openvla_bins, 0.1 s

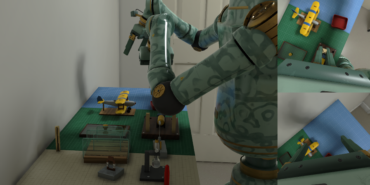R -20 -182 1493, -40 80 44, 51 -20 84, 110. L 52 -51 1232, -8 77 64, 99 -1 13, 11. Base. Camera 429, 1 -97 -25

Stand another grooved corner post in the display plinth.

128 128 128 128 128 128 255 144 131 129 128 139 130 0 128 128 128
